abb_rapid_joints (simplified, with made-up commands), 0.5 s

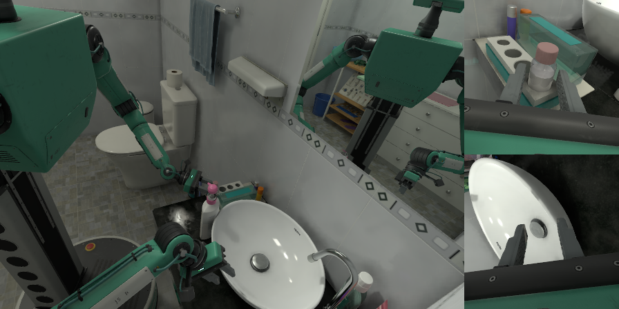R joints 9 32 -31 115 10 -71 123, 558 -220 184, 62 5 -78, -77 -12 -62, 40. L joints 2 39 -53 88 -91 -36 131, 524 240 57, 96 -21 -16, -21 -98 0, 41. Torso joints 738. Base. Camera 487 -559 852, 10 80 -60, 99 -3 13
T_ROB_R: MoveAbsJ [8.7,32.1,-31.1,115.2,10.4,-71.4,122.9], v10, fine, tool0;
T_ROB_R: g_MoveTo 39.8;
T_ROB_L: MoveAbsJ [2.0,39.1,-53.1,87.6,-91.4,-36.5,131.3], v10, fine, tool0;
T_ROB_L: g_MoveTo 40.7;
Set_torso [737.8];
Set_base [0.0,0.0,0.0];

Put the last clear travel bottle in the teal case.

T_ROB_R: MoveAbsJ [8.7,32.1,-31.1,115.1,10.4,-71.3,122.9], v10, fine, tool0;
T_ROB_L: MoveAbsJ [-3.9,42.7,-52.6,96.6,-87.1,-36.4,122.1], v150, fine, tool0;
